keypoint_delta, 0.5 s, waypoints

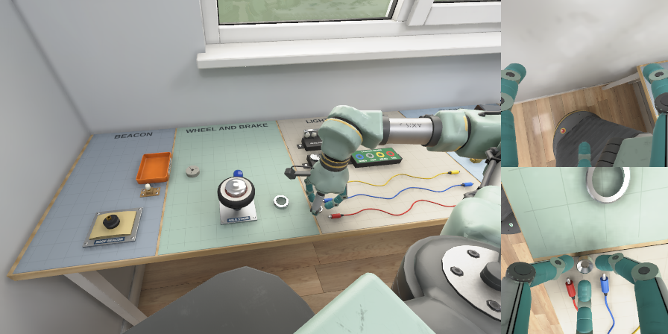R 181 497 376, 0 100 0, 52 0 86, 31, tips 0 -23 146, 20 12 146, -20 12 146. L -335 113 -273, -57 78 25, -32 -49 81, 142, tips 0 82 147, 71 -41 147, -71 -41 147. Base. Head -33 44. Camera 523, 0 69 72, 100 0 0

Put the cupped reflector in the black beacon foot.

R500514500504500509493500490t500503501i494496501m506496501 L500500500 B500500500
